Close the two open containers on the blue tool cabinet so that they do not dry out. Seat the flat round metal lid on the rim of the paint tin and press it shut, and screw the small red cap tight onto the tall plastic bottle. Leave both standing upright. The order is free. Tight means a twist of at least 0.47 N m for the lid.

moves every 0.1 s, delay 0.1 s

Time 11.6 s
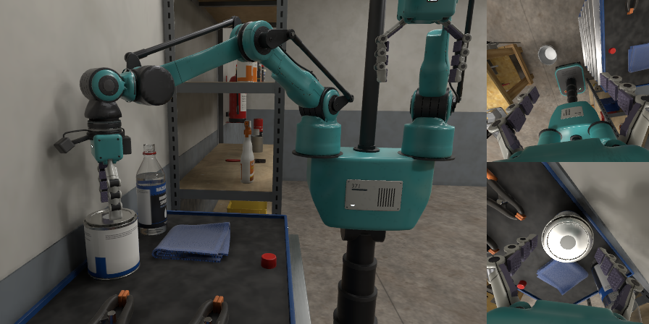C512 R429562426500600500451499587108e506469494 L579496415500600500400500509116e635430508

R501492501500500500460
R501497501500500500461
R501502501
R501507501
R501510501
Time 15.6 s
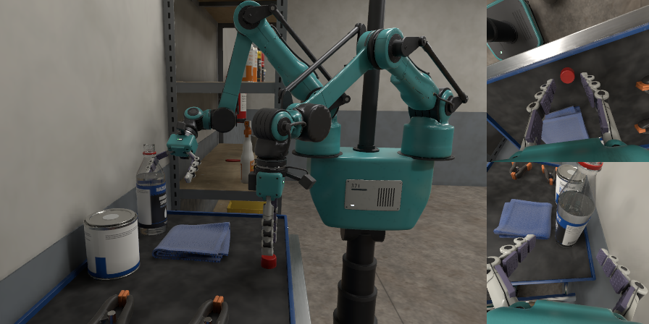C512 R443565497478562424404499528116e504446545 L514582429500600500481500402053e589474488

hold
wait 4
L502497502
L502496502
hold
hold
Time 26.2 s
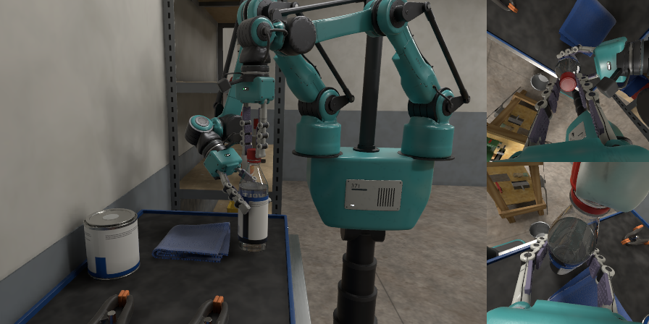C512 R506567452558562447433499426065e511449512 L505534453500600500442500582033e597450505

L502501501499576500500
L502500501499575500500
L502500500499575500500
L502500500499575500500
L502500500499575501500
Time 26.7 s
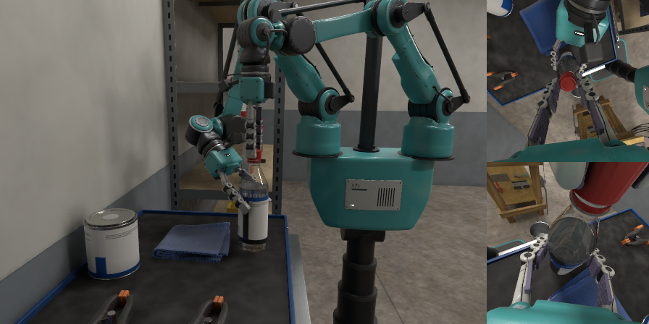C512 R506567452558562447433499426065e511449512 L505534453500600501539499592033e597451505

L502500501499576501500
L502500501499576501500
L501500501499574500500
L501500500499567500500
L501499500499558500500
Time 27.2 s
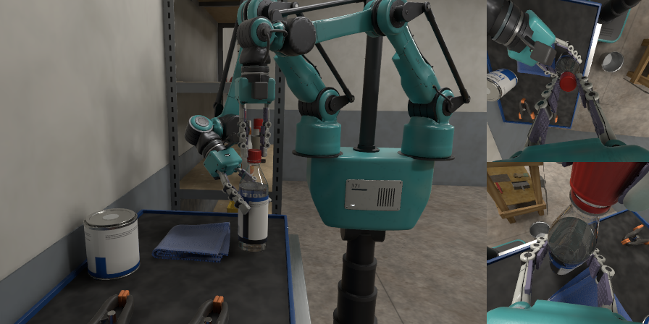C512 R506567452558562447433500426065e511449512 L505534453500600500598500517033e597451505

L502499500500542501500
L502499501
hold
L502499502500506500500
hold
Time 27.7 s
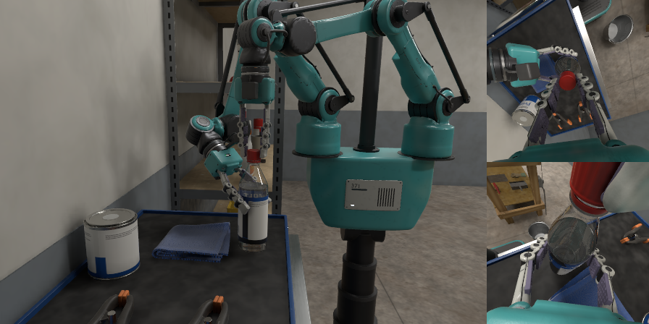C512 R506567452557562446432499427066e511449513 L505534452500600500594500467033e597450505

hold
R501500500500499500538 L502499502500503500523
R501500500500500500500
hold
R500499502 L501497501
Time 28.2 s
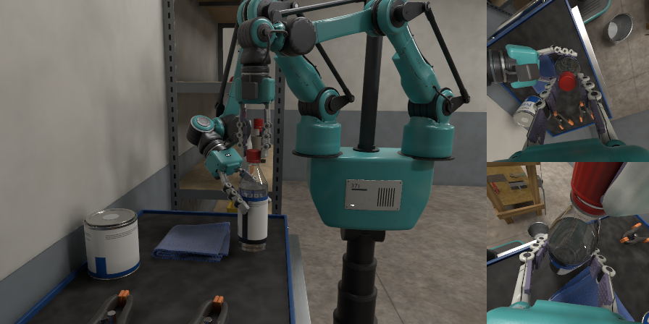C512 R506567452557562445431499428073e511449513 L505534453500600500594500465047e597450506

R495498507 L501492501
R487496515 L501484501500500500500
R475495526 L501471502
R464494536 L501458502
R457493542 L502448502
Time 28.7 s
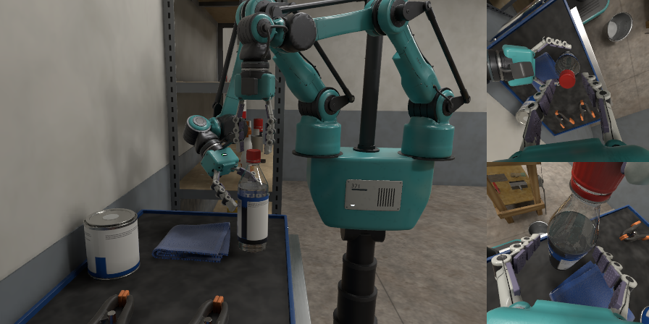C512 R502567455557562445431499427104e509449515 L505531452500600500593500464056e597450506

R455493544 L502444502
R461494538 L502451501
R471495530501500500500 L502461501
R483496519 L502476501
hold
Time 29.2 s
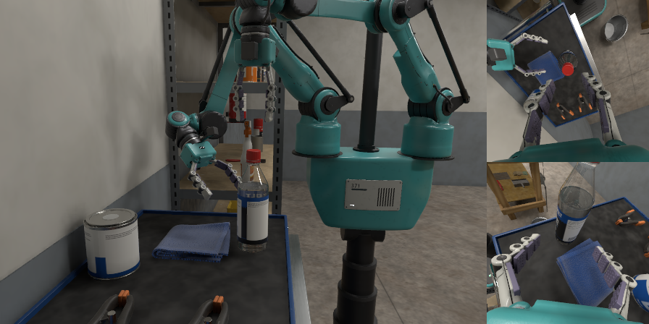C512 R486565471557561445431499427104e504450524 L505512453500600500593500464056e599448507

R498498504 L502494501
hold
hold
hold
hold
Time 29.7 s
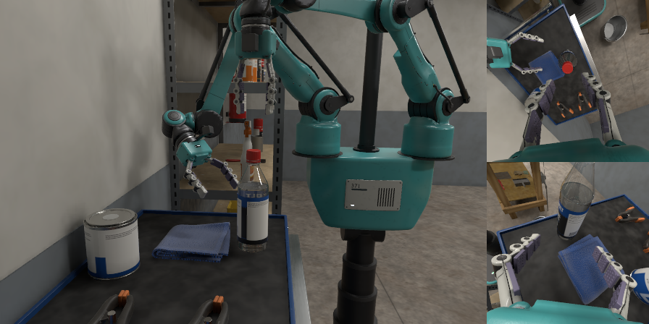C512 R484565473557562446431500427104e503450526 L505510453500600500593500464056e599448507

R501498501
hold
hold
hold
hold
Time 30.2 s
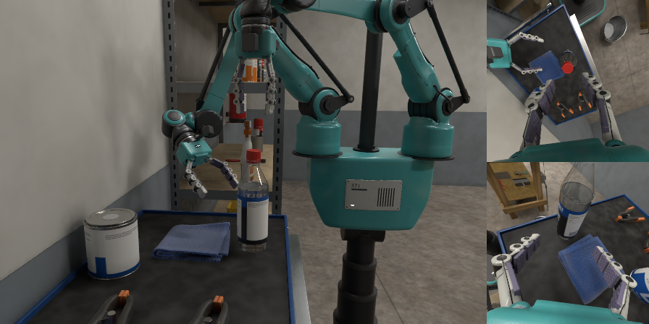C512 R484565473557562446431500427104e503450526 L505509453500600500593500464056e599448507

done
